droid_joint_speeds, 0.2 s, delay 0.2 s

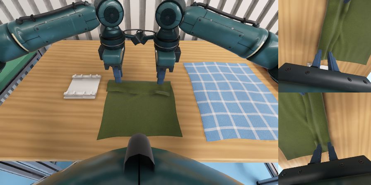R joints 84 25 -75 97 85 -103 -18, 458 -74 52, 1 0 -100, 100 -4 1, 20. L joints 88 25 -80 94 89 -99 -23, 463 71 53, -1 -1 -100, -100 3 1, 20. Torso joints 267. Base. Head 0 49. Camera 108 0 372, 66 0 -75, 0 -100 0

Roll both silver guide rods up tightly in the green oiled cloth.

[-0.06, -0.01, -0.04, -0.06, -0.07, 0.06, -0.06, 0.50, -0.05, -0.02, -0.03, -0.07, -0.06, 0.05, -0.05, 0.50, 0.000, 0.000, 0.000, 0.00, 0.00, 0.00]
